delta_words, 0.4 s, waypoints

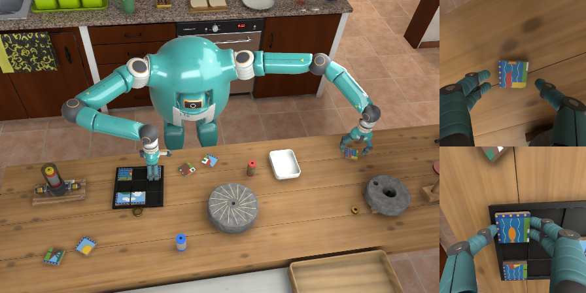R -219 1308 959, 0 100 0, 9 0 -100, 52, tips 0 -34 146, 12 35 147, -12 35 147. L 665 1299 1098, 1 100 1, 97 0 -26, 75, tips 0 47 145, 12 -46 147, -12 -46 147. Base. Camera 1338, 3 76 64, 100 -4 0

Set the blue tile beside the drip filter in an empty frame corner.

R up 4 open 7t500496500i500504500m500504500 L right 2 down 20 away 3 close 17t500491500i500509500m500509500 B500500500
